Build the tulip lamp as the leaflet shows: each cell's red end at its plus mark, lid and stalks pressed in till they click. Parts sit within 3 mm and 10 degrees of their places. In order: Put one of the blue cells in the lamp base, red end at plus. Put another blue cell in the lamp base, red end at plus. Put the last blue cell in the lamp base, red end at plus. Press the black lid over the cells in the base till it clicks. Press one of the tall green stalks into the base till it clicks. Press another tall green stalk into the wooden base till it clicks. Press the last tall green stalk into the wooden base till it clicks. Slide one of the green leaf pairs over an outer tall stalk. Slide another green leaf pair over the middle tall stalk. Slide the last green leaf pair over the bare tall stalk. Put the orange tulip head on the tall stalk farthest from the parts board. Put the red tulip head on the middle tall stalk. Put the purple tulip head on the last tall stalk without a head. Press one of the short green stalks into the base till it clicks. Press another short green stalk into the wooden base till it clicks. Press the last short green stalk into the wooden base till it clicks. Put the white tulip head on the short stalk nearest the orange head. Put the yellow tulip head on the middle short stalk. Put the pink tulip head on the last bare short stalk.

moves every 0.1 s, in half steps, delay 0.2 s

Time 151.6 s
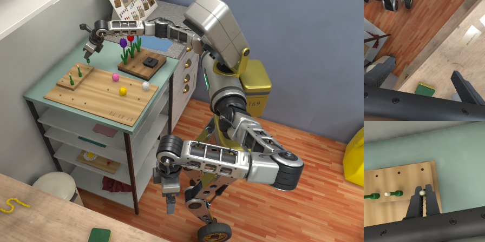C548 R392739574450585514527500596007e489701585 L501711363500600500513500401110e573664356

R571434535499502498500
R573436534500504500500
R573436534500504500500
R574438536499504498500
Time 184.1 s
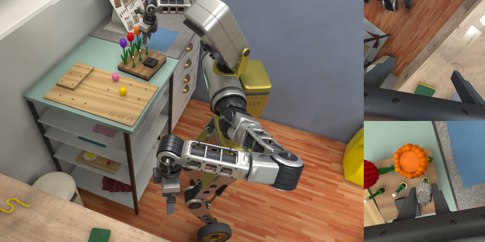C548 R462741606485598508544500590028e542688607 L501711363500600500513500401110e573664356

hold
hold
hold
hold
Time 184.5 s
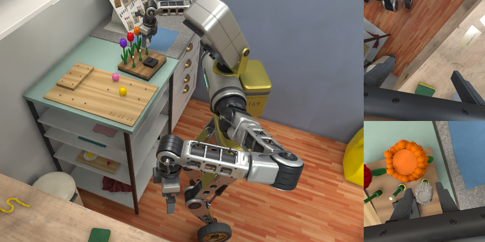C548 R462743606485599508545500589044e542688607 L501711363500600500513500401110e573664356

R500490500
R500478500
R500468500
R499462496
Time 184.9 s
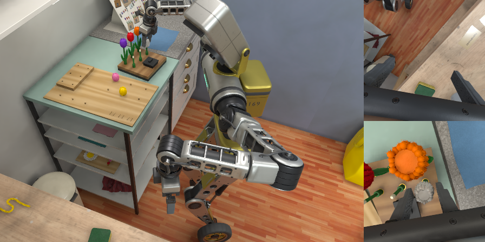C548 R462741606485599508545500589044e542688607 L501711363500600500513500401110e573664356

R493456477501498502500
R486456452
R477472423501496504500
R472492404502496506500
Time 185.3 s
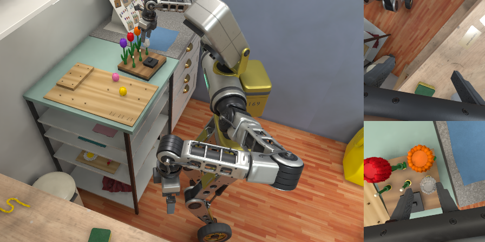C548 R459731598483598508544500590044e539689607 L501711363500600500513500401110e573664356

R470506398502496506500
R470516398502496506500
R470522398502496506500
R472524399502496506500
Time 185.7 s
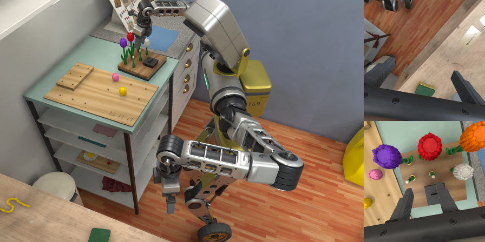C548 R453732579479597510542500591044e528692606 L501711363500600500513500401110e573664356

R472526399502496506500e426516479
R470530400502496506500
R469532403503496507500
R474536403502496506500
